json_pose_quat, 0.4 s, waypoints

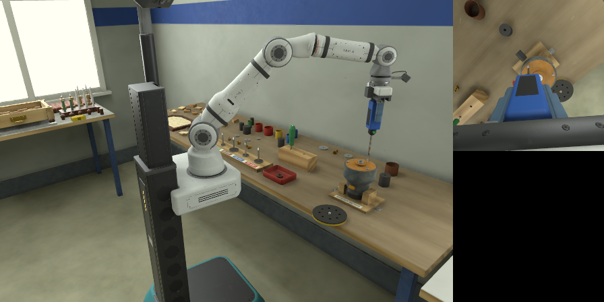R 615 -333 1100, 1 0 -100, -50 -87 0, 42. Base. Camera -445 -1104 1484, 44 81 -39, 87 -49 -4
{"arm": {"position": [0.615, -0.333, 1.100], "rotation": [0.001, -0.966, 0.257, -0.003], "gripper": 0.042}, "base": [0.000, 0.000, 0.000]}

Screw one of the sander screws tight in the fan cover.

{"arm": {"position": [0.616, -0.332, 1.083], "gripper": 0.032}}
